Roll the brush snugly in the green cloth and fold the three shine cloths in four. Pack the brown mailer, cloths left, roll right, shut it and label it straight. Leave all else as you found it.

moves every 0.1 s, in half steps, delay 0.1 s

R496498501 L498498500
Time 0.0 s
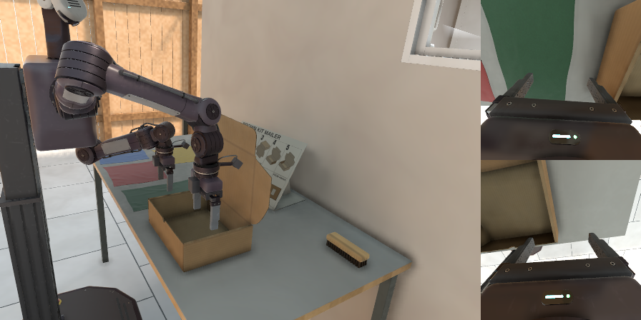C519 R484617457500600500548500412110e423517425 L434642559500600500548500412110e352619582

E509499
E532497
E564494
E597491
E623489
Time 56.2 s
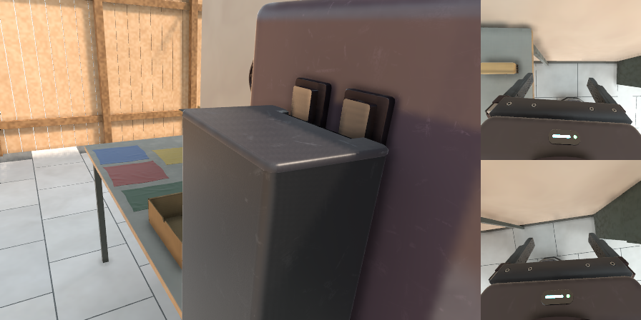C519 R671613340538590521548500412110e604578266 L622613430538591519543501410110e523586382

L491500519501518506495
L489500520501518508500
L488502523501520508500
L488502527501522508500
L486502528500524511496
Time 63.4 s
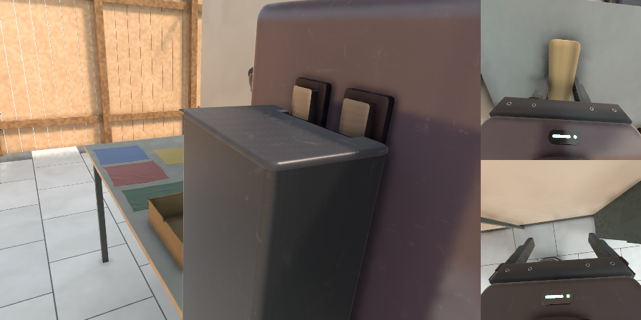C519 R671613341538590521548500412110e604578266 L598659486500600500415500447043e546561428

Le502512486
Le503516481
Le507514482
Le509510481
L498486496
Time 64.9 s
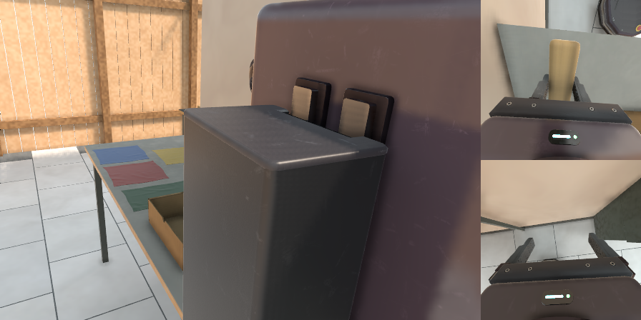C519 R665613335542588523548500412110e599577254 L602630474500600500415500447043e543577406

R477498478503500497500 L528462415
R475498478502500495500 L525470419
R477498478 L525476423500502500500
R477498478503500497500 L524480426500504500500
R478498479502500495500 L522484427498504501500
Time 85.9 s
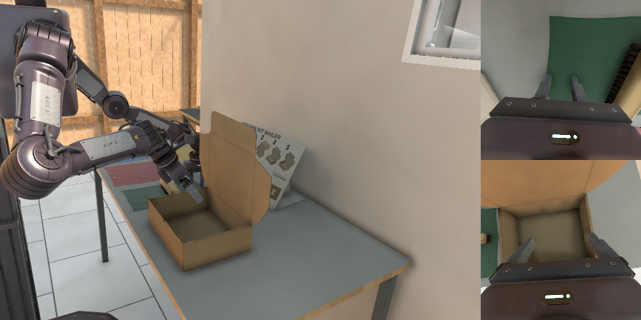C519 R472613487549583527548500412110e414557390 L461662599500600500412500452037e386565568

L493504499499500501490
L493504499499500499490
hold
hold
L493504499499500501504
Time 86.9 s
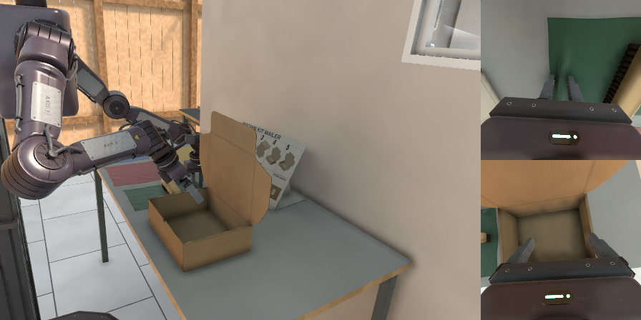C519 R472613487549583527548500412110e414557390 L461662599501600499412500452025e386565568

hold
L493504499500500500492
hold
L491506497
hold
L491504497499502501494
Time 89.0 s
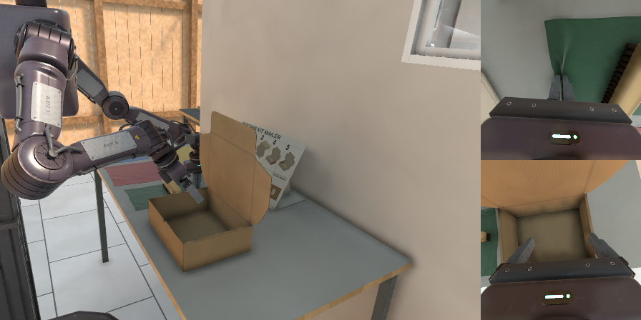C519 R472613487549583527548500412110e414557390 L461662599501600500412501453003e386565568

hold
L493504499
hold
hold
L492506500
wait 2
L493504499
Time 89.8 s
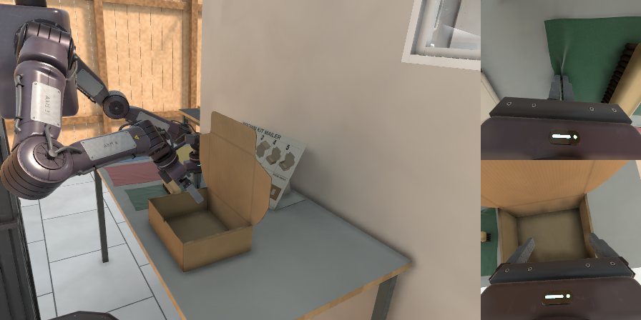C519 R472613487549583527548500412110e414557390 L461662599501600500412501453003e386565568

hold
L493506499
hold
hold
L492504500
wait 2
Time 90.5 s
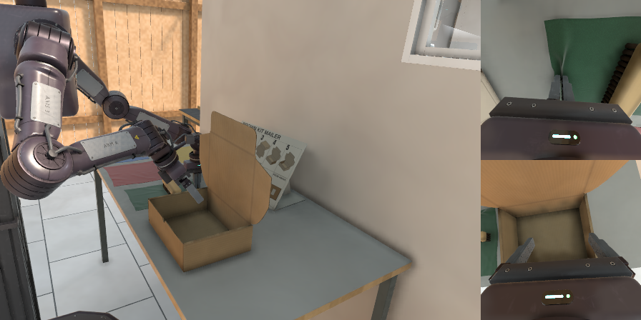C519 R472613487549583527548500412110e414557390 L461662599501600500412501453003e386566568

L493506499
hold
hold
L493504499
hold
L492506500
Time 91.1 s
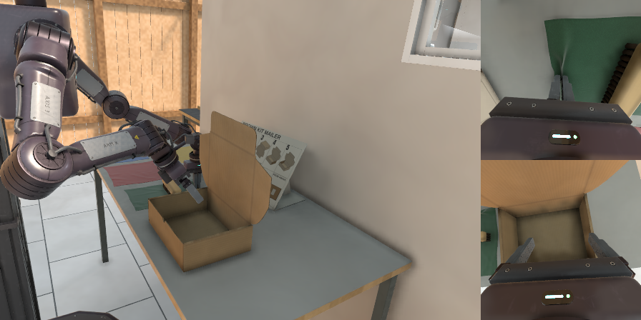C519 R472613487549583527548500412110e414557390 L461662599501600500412501453003e386565568

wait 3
L493504499
hold
L493506499
hold
hold
L492504500
hold
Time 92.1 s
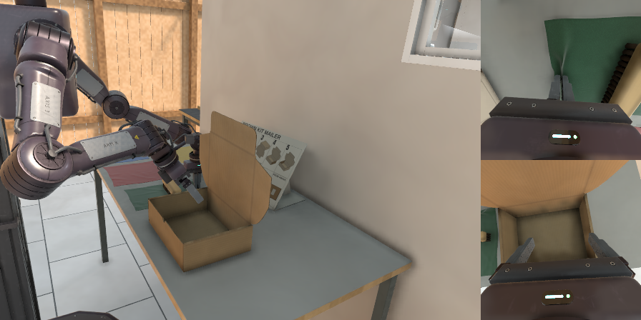C519 R472613487549583527548500412110e414557390 L461662599501600500412501453003e386565568

L493506499
hold
hold
L493504499
hold
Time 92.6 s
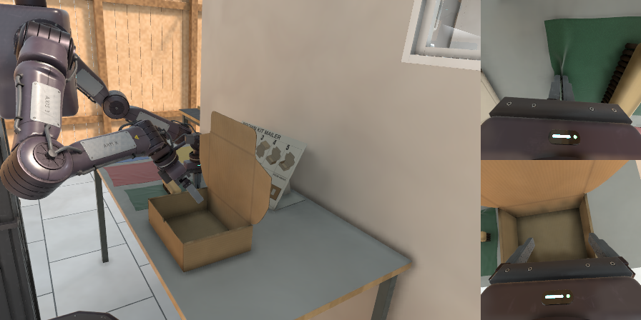C519 R472613487549583527548500412110e414557390 L461662599501600500412501453003e386565568

hold
L492506500
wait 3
L493504499
hold
hold
L491494495500498500500
L488484492501498499500
L488474492504500496495
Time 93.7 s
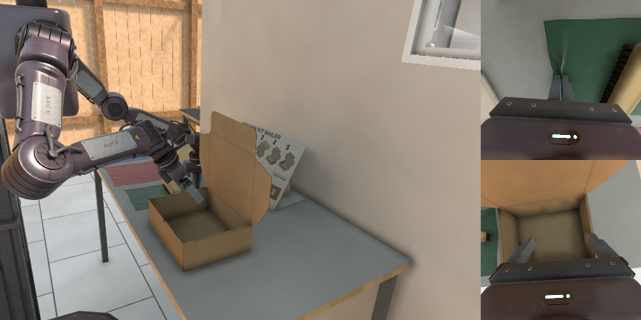C519 R472613487549583527548500412110e414557390 L460660598501600500412501452002e383569567

L487470493504500493500
L487468493505498491500
L484466493508500488500
L484468493508500486500
L483472492508500486500
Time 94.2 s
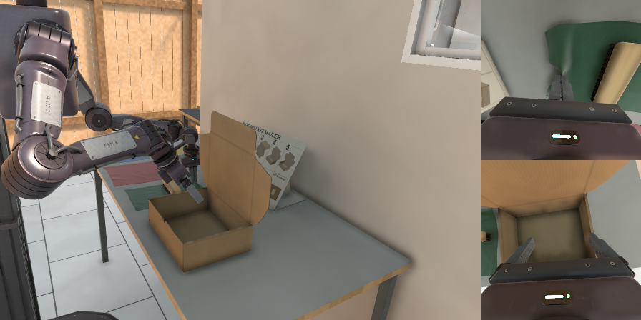C519 R472613487549583527548500412110e414557390 L457652596511599507413513452002e368578562

L483474492508500486500
L483474492508500486500
L481476491508500483500
L480478489508500483500
L477482489509500484500
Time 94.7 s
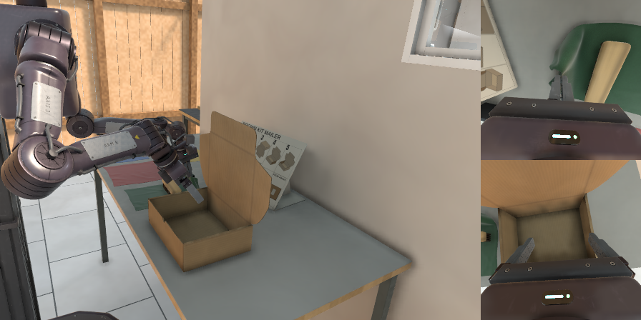C519 R472613487549583527548500412110e414557390 L453645593525596514416529454002e353583558

L476482488511500483500
L473484488509500481500
L471486487509500481500
L471488484509500481500
L470490486511500483500
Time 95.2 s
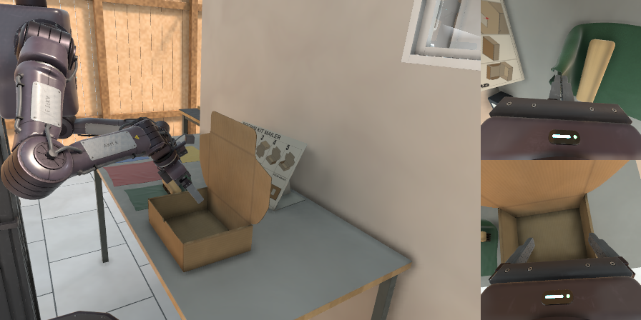C519 R472613487549583527548500412110e414557390 L446641589541588523423547457002e335584559

L468494484511500483500e441490508
L468496484509500481500
L471500484509502481500
L471504484509502484500
L471506487509500484500
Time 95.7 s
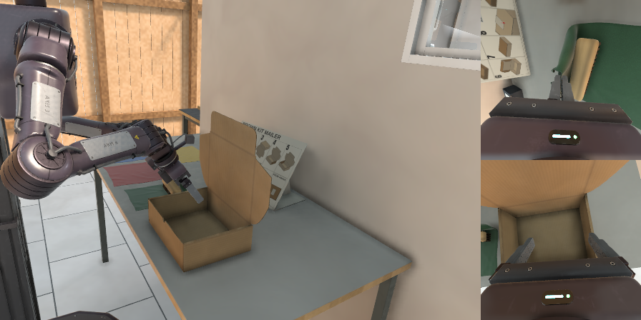C519 R472613487549583527548500412110e414557390 L438640585555578530431562462002e319581561

L473508488509500484500
L476510488509500484500
L477512487508500486500
L478518488508500486500
L480520489508500486500
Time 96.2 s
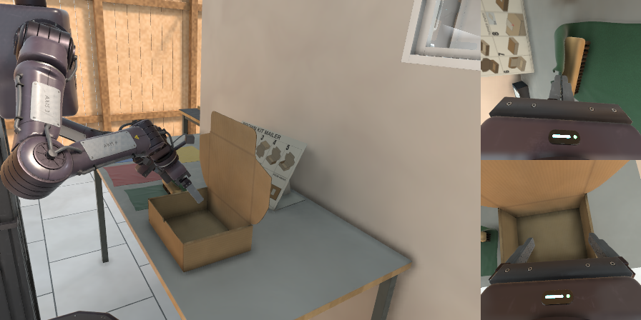C519 R472613487549583527548500412110e414557390 L431644582565567536441574468002e311578561

L481520491507500487500
L484520493505500491500
L487520493504500493500
L488518495503500494500
L493512496501500496500
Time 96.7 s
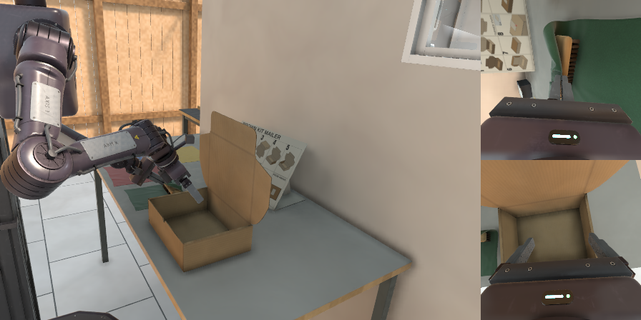C519 R472613487549583527548500412110e414557390 L428649580571559539448581472002e309577558

hold
hold
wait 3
L500500500
hold
hold
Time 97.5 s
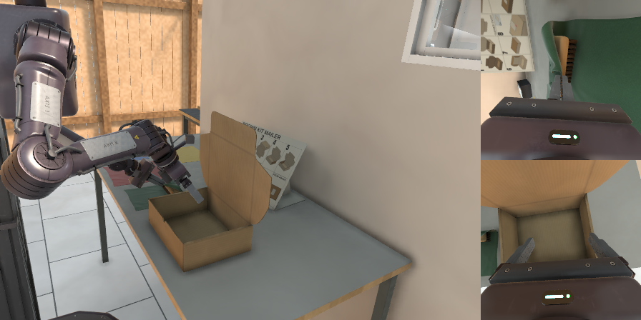C519 R472613487549583527548500412110e414557390 L428650579571559539449581472002e309578558

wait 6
L496500499500500500512
L491500497501500499517
L487500493
L481498491500500500518
L476496488497500503500
L477496487496500507505
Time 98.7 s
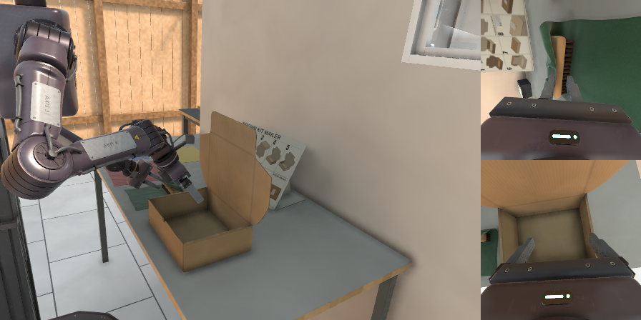C519 R472613487549583527548500412110e414557390 L425650578571559539448581472023e307576558

L478492488495500509500
L480486489493500510506
L484484493492500514500
L490484496491500519506
L494482497489500520500
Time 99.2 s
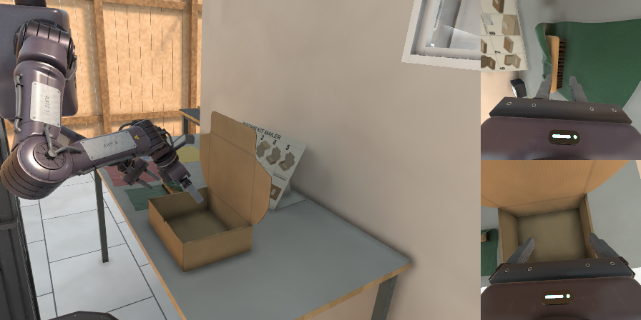C519 R472613487549583527548500412110e414557390 L420647575564569535440573467040e303574559

L496480499488498522505
L494480500489498520500
L494480497489500517504
L494482497491500516500
L494484497493500513500
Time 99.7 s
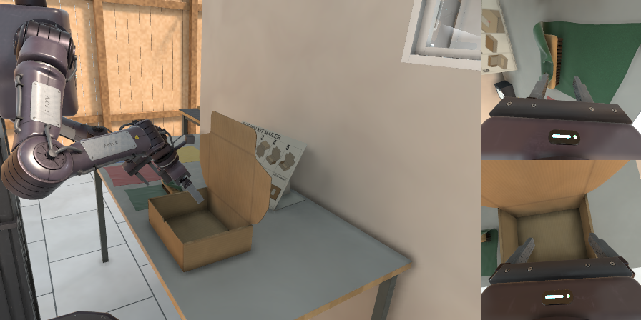C519 R472613487549583527548500412110e414557390 L419642575549582528428557460049e305575560

hold
L499496499499500501500
hold
hold
L503496503496494502503
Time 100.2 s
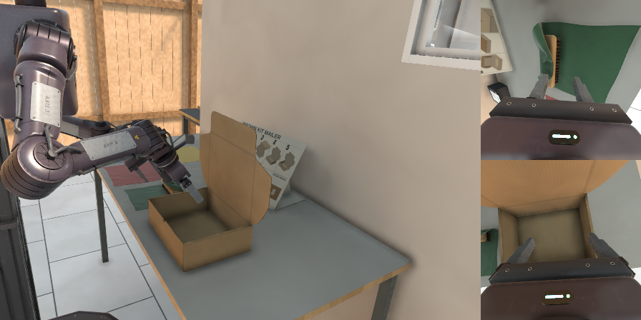C519 R472613487549583527548500412110e414557390 L418641574545585526425552459049e305575560

L509494505492488503505
L512492508492486503500
L512492508490486505508
L513492507490484505500
L513492507490482505500
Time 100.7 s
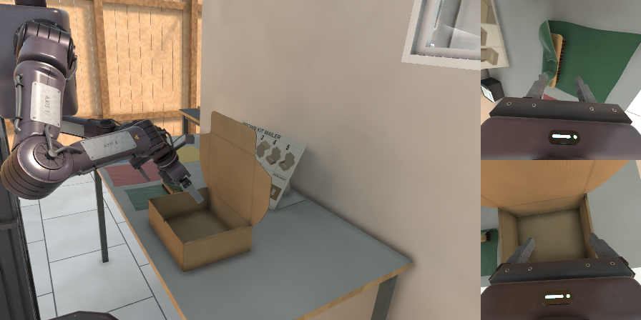C519 R472613487549583527548500412110e414557390 L422639576540589524429546447057e311579555

L513492507489482506500
L514490508487482505506
L514492508487480505500
L514492508486478506503
L516492509486478506500
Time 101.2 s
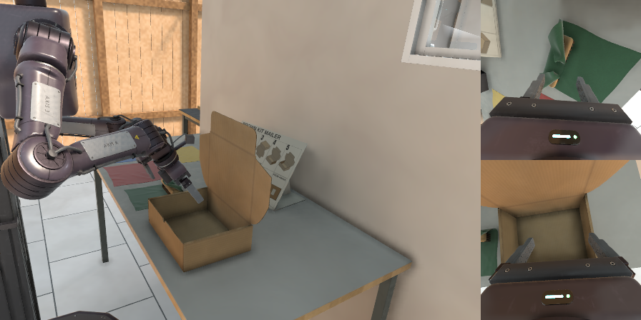C519 R472613487549583527548500412110e414557390 L426637578531593520438536430066e322583548

L515494511486478506504
L516494509486476506500
L516496509486476506504
L516496509486476506500
L516496509486476506500
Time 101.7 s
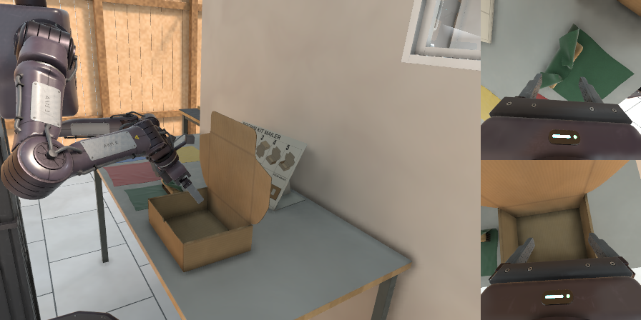C519 R472613487549583527548500412110e414557390 L431636581521597513454521414074e335586545

L517498508489474506500
L517500511493472504504
L519500512494470503500
L519500512494470503500
L520500511493470504500
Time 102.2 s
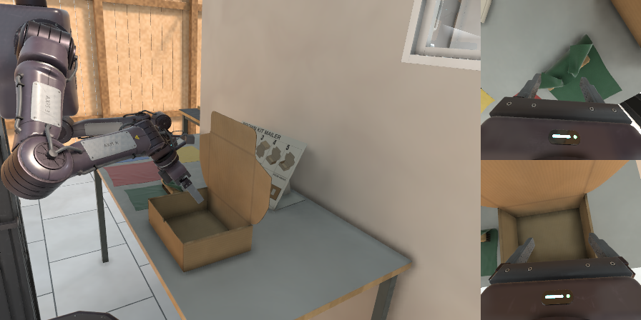C519 R472613487549583527548500412110e414557390 L437636583514599509478512403078e345586548

L519502512493470504504
L519502512496472504500
L519502512496472504500
L517504511494472503500
L516504509494472503503
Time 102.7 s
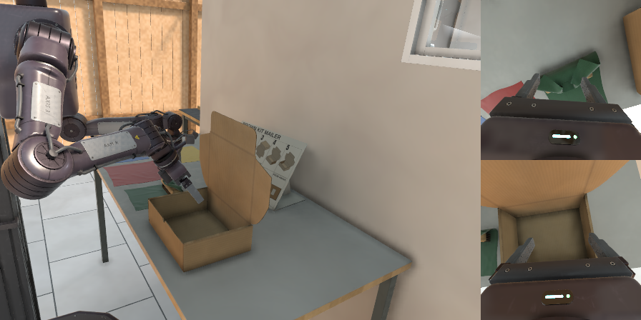C519 R472613487549583527548500412110e414557390 L443637587507600506506506400082e356584551

L514504508494472503500
L512504508494474503500
L510506507494474503500
L509506505497474503503
L507506504497476503500
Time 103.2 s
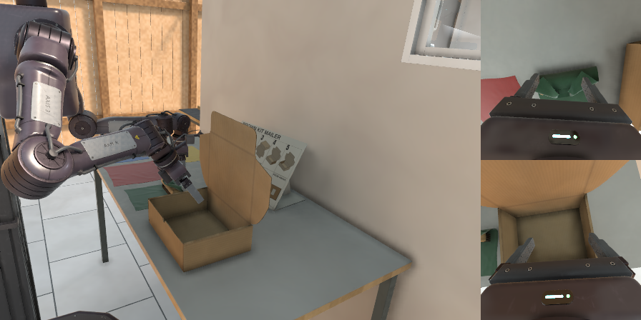C519 R472613487549583527548500412110e414557390 L447639589503600503531502405088e364582553

L504508504496478502500
L503510503496482502500
L499514501497486503500
L499526501499492501500
L500540500
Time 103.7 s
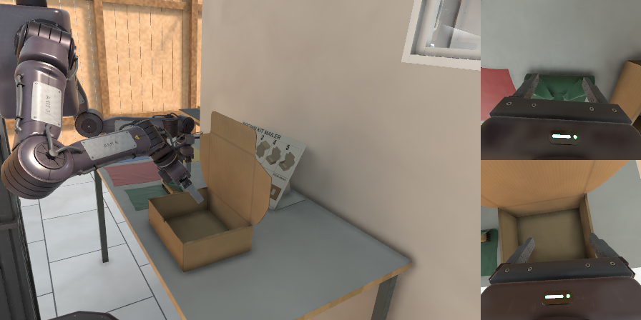C519 R472613487549583527548500412110e414557390 L448642589500600500547500412088e368580552

L500546500
L500546503
L499528501
hold
hold
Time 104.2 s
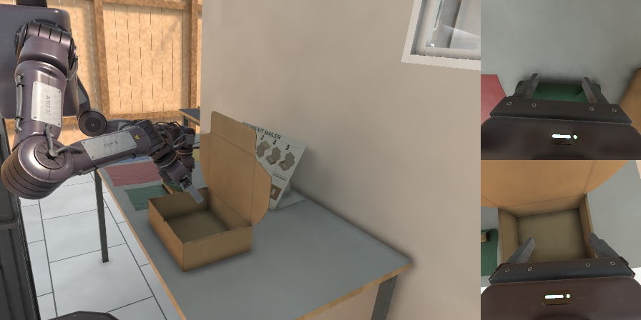C519 R472613487549583527548500412110e414557390 L449652589500600500547500412088e371579551

hold
hold
hold
L496498502
hold
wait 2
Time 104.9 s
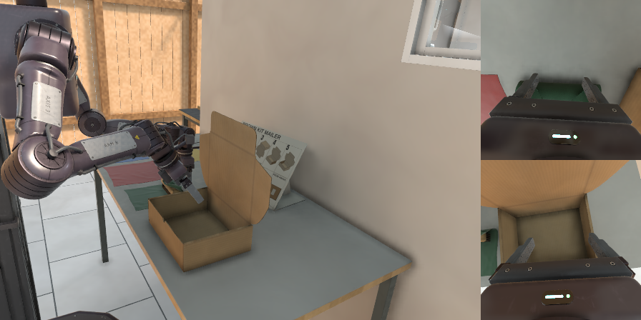C519 R472613487549583527548500412110e414557390 L449652589500600500547500412088e370579551

L491498497
L486498495
L484496493
L484494493
L484490493
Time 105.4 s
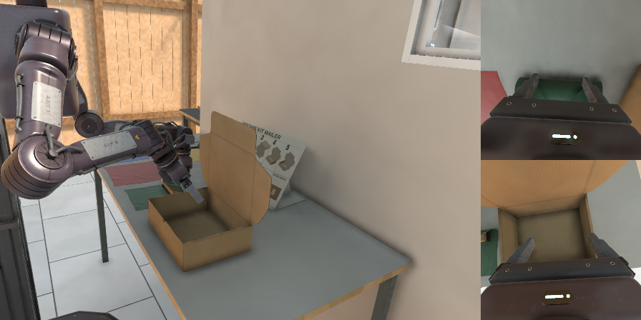C519 R472613487549583527548500412110e414557390 L446651588500600500547500412088e367581550

L483486492
L483488492
L481494491
L478498491
L477500489
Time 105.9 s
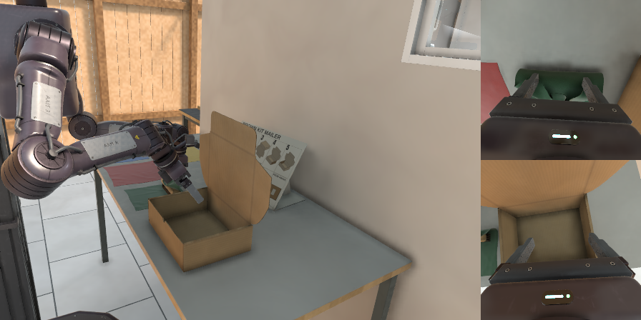C519 R472613487549583527548500412110e414557390 L442649586500600500547500412088e362583548

L476500488
L474498487
L474498487
L474500487
L476500488
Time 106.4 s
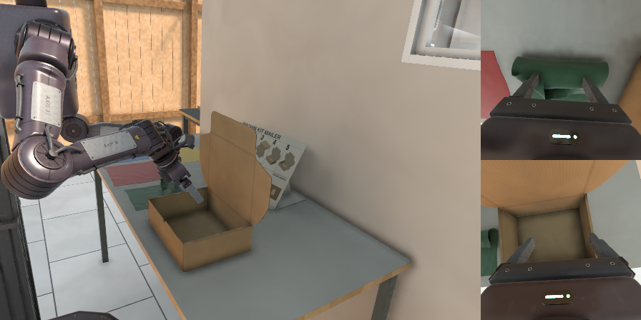C519 R472613487549583527548500412110e414557390 L435649582500600500547500412088e355584546

L474500490
L473500488
L474502487
L474504487
L474504487
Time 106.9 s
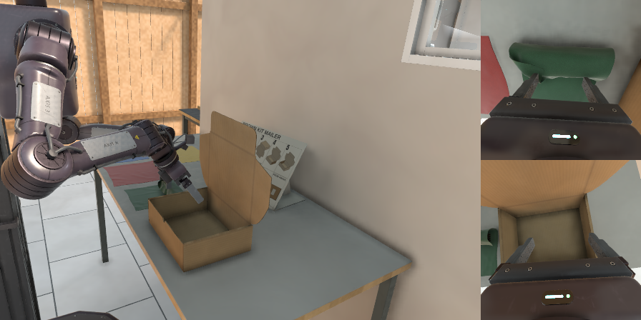C519 R472613487549583527548500412110e414557390 L429650578500600500547500412088e348585544

L476506488
L474506490
L474506490
L474508487
L477508487
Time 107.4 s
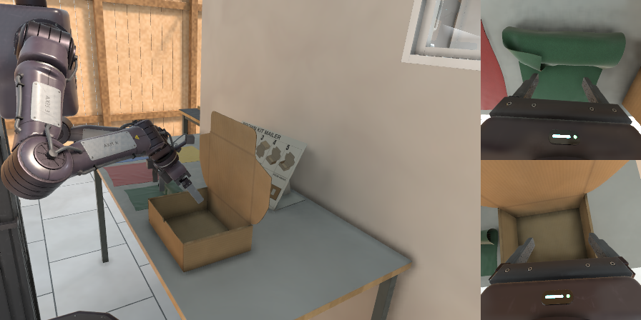C519 R472613487549583527548500412110e414557390 L422652575500600500547500412088e341586541

L480506489
L481502491
L484498493
L486492495
L486488495
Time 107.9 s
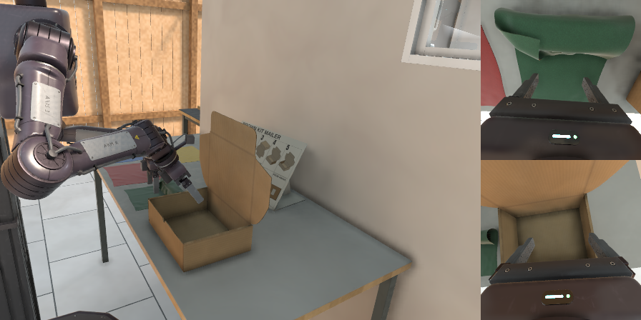C519 R472613487549583527548500412110e414557390 L418652572500600500548500412088e337586539

L488484495
L490480496
L491480497
L493482499
L496488499
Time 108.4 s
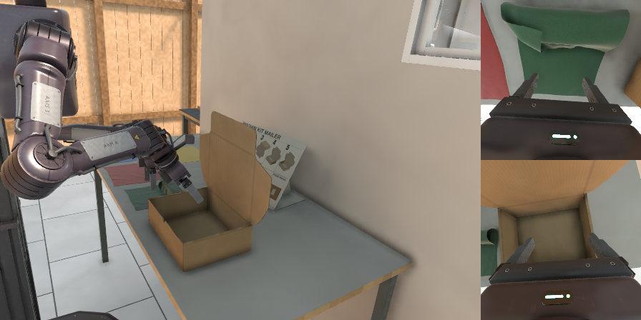C519 R472613487549583527548500412110e414557390 L416647571500600500547500412088e333585541

hold
hold
hold
L502496504500506500500
L503492506500514500500
L506490505500518500500
